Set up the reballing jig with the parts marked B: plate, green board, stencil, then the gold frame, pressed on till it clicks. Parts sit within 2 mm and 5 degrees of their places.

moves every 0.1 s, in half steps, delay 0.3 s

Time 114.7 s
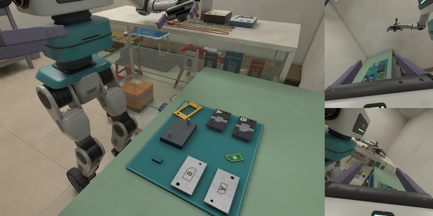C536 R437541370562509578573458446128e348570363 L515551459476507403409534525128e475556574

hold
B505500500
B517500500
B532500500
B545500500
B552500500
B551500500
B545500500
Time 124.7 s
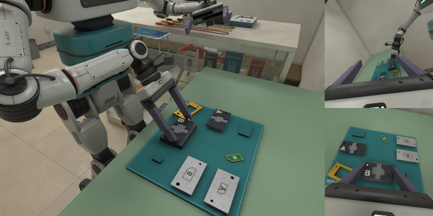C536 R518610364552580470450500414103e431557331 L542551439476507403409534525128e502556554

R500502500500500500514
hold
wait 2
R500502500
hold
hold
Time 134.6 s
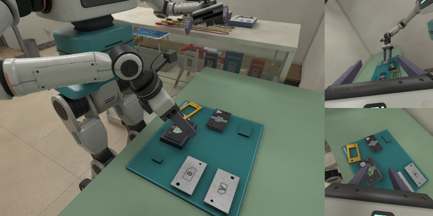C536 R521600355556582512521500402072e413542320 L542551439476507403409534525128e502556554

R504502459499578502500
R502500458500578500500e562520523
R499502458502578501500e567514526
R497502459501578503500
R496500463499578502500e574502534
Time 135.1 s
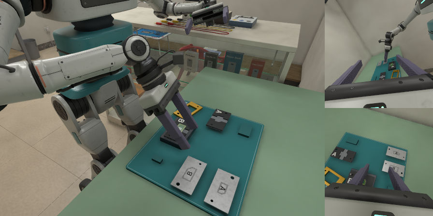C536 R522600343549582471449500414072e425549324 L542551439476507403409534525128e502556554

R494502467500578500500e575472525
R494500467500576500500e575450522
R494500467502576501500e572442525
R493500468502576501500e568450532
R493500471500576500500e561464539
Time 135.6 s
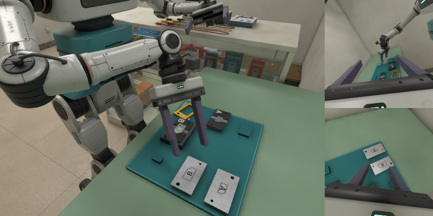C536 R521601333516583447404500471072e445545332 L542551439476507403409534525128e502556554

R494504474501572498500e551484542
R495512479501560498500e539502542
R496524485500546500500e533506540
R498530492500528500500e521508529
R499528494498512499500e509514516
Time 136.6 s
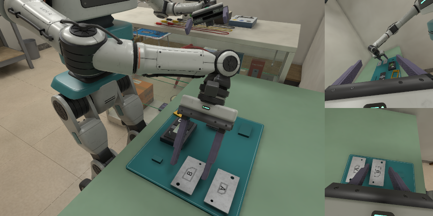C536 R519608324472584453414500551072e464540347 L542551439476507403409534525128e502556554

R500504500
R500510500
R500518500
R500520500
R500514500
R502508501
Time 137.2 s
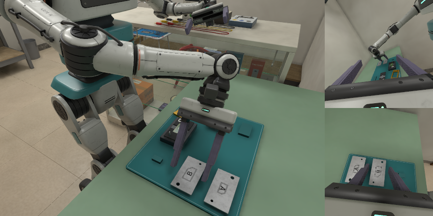C536 R519610324472584453414500551072e464540348 L542551439476507403409534525128e502556554

hold
hold
R500500500501500498478
hold
hold
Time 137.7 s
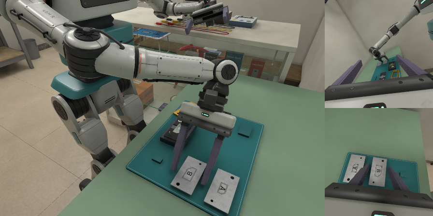C536 R519613324472584453414500551072e465542349 L542551439476507403409534525128e502556554

hold
hold
hold
hold
R500500500500500500493
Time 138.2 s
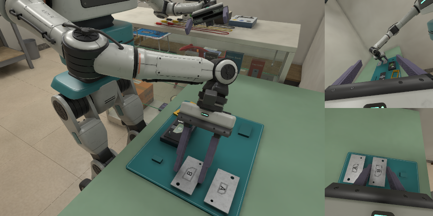C536 R519613324473584453414500551055e464542348 L542551439476507403409534525128e502556554

R500500500500500500504
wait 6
R500490500
R500480500
R500466500500498500500
R499456502499492502500
R502458508501478503500
R503468514502462501500
R505482518500446500500
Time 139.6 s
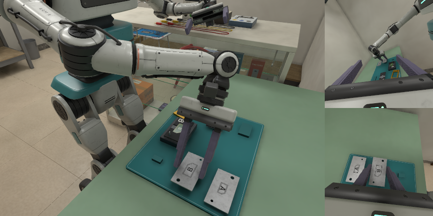C536 R519606325474584452412501548055e463539346 L542551439476507403409534525128e502556554

R506492523500434500500
R505500528502428501500
R506502531502426501500
R506500533500426500500
R505500535500426500500
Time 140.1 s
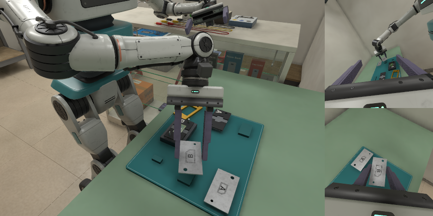C536 R520601330502584445400500496055e452536334 L542551439476507403409534525128e502556554

R505500535502426501500
R504500537502426501500
R503500538502424501500
R502500540502424501500e439480473
R502500540503426499500e443480478
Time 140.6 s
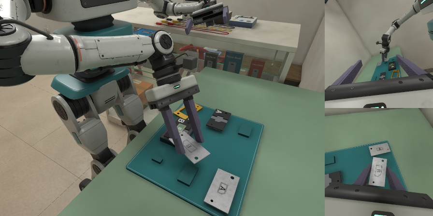C536 R522601340538584461428500431055e436533324 L542551439476507403409534525128e502556554

R499500540501426498500e451480483
R496500541500424500500
R496500541500424500500
R495500540502426501500
R492498540500428500500
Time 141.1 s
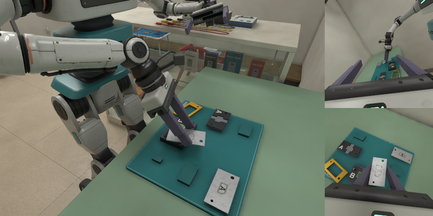C536 R522601351554584496493500400055e422527318 L542551439476507403409534525128e502556554

R490500539500428500500
R488500538500426500500
R488502538500430500500
R488504535500434500500
R489508526500448500500
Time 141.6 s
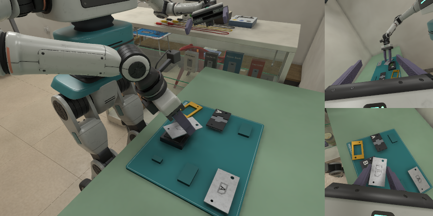C536 R520601362544584532558500419055e421526318 L542551439476507403409534525128e502556554

R493512517500466500500
R496510509500482500500
R498506503
R500504500
hold
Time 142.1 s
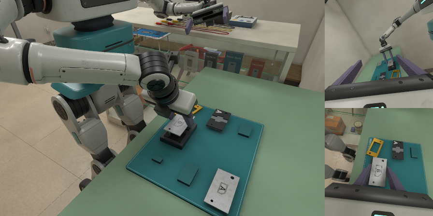C536 R518603368527584547586501448055e427530320 L542551439476507403409534525128e502556554

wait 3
R501500498
R501504498
R500508500
R500508500
R500508500
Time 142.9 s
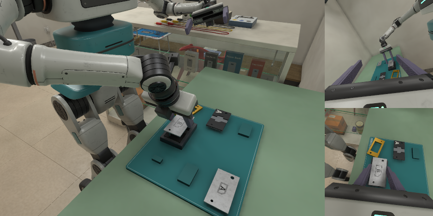C536 R518604368527584547586501449055e428531320 L542551439476507403409534525128e502556554

R500510500
R500512500
R500510500
R500508500
R500508500
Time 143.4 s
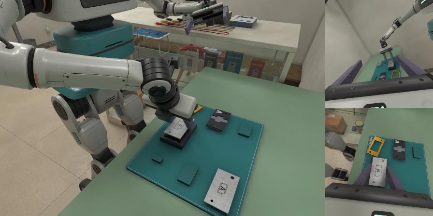C536 R518606368527584547586501449055e428532321 L542551439476507403409534525128e502556554

R500508500
hold
hold
R500502500500500500514
hold
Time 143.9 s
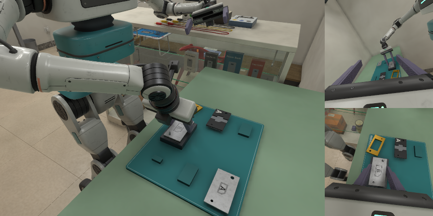C536 R518609368527584547586501449055e428533321 L542551439476507403409534525128e502556554

hold
hold
R500502500
hold
hold
hold
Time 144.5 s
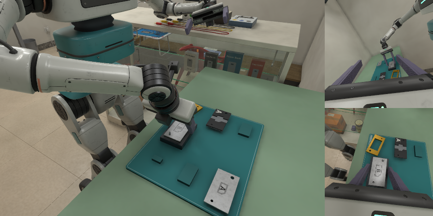C536 R518609368527584547586501449069e428533321 L542551439476507403409534525128e502556554

R500490500
R501480503500500500503
R505468511500502500500
R509462523500506500500
R516470547500512500500e518474502
R525480573500518500500
R531494589500522500500
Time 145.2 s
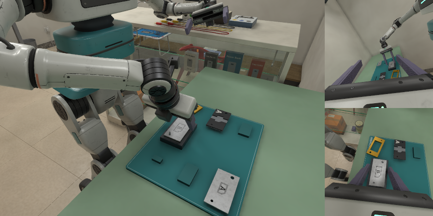C536 R518604370528584547585501448069e429530320 L542551439476507403409534525128e502556554

R532506595498524499500
R528516582501522498500
R521524561501516498500
R512530532500510500500
R505530513
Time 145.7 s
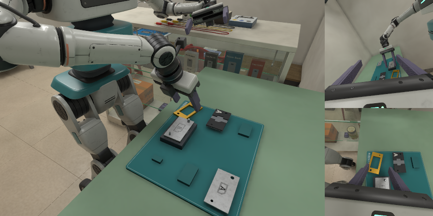C536 R525601389535584541576500435072e439526324 L542551439476507403409534525128e502556554

R501522503
R500512500
hold
hold
hold
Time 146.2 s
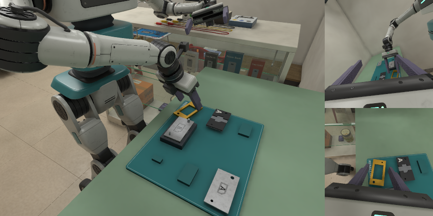C536 R528608398539584538570500429072e446529328 L542551439476507403409534525128e502556554

R500506500
R500514500
R500520500
R500524500
R500520500
R500512500
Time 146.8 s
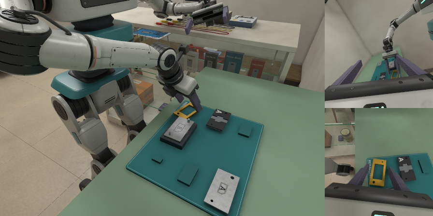C536 R528610398539584538570500429072e446530328 L542551439476507403409534525128e502556554

hold
hold
R500500500500500500470
hold
hold
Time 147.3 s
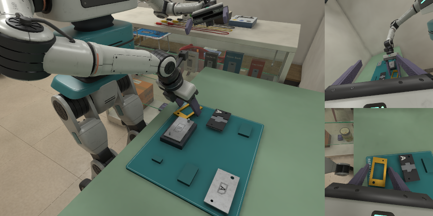C536 R528614398539584538570500429072e446533329 L542551439476507403409534525128e502556554

hold
hold
hold
R500490500
R500478500
R500462500500502500500
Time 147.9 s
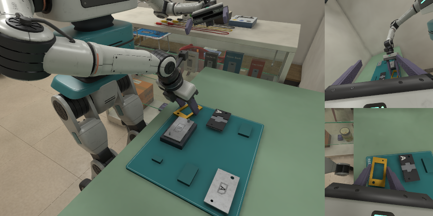C536 R528614398539584538570500429055e446533329 L542551439476507403409534525128e502556554

R499452497500506500500e496468492
R501452491500518500500e492464490
R500462486500532500500
R499478477500550500500
R499490470500566500500
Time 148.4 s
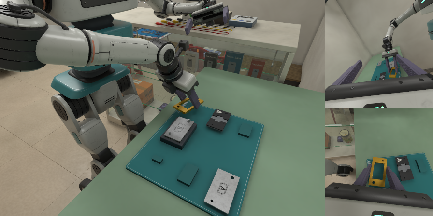C536 R528604397541584535565500424055e445526327 L542551439476507403409534525128e502556554

R499498466500574500500
R498500464500576500500
R496498463500578500500
R493498464500578500500e535520527
R490500464500576500500e539518532
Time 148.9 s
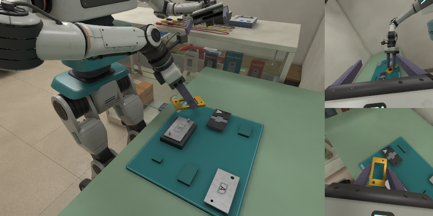C536 R528601390553584509517500401055e444528327 L542551439476507403409534525128e502556554

R489502463500578500500e542522538
R486500464500578500500e542520541
R485500465500576500500
R484500467500576500500e538514543
R481500468499578502500e544482542
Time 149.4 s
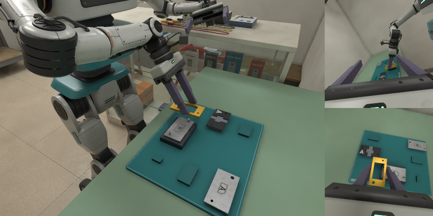C536 R525601379543584468440500420055e456535337 L542551439476507403409534525128e502556554

R482500470499576502500e547454542
R482498470498576499500e538448536
R480498472498576499500e531454533
R481500475500576500500e525464531
R483502479501572498500e521482529
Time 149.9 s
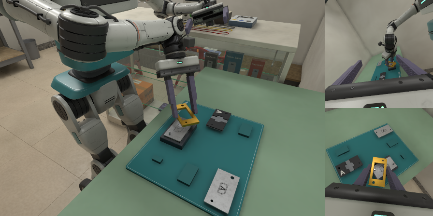C536 R520601370509584446402500482055e467530348 L542551439476507403409534525128e502556554

R485504483501564498500e516494523
R489508488500548500500e509498516
R494508491500532500500e507500512
R496506495498516499500
R498504499
